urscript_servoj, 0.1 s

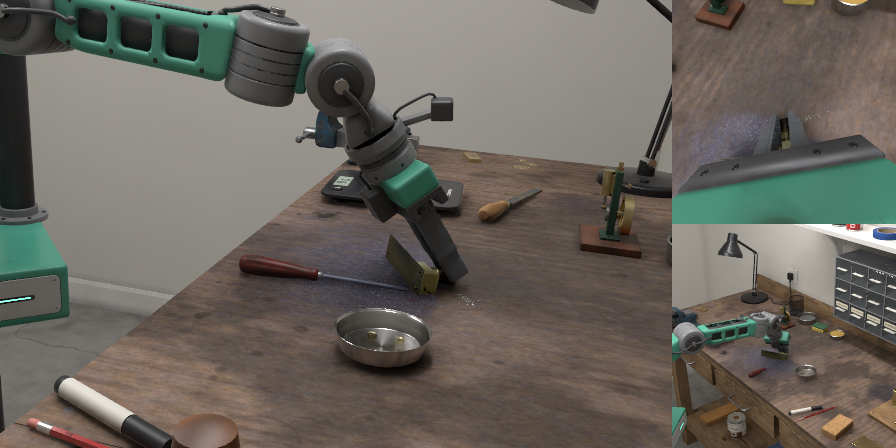R joints -40 33 28 41 -26 44 -16, 547 551 24, 17 54 -82, 98 -21 6, 16. Torso joints 423. Camera 1207 6 338, -82 48 -31, 49 87 6
servoj([-0.6915, 0.5806, 0.4952, 0.7170, -0.4461, 0.7758, -0.2813])
rq_move(217)
set_torso([0.423])

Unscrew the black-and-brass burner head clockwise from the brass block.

servoj([-0.7714, 0.4211, 0.6157, 0.8168, -0.1996, 0.6598, -0.5184])
rq_move(255)
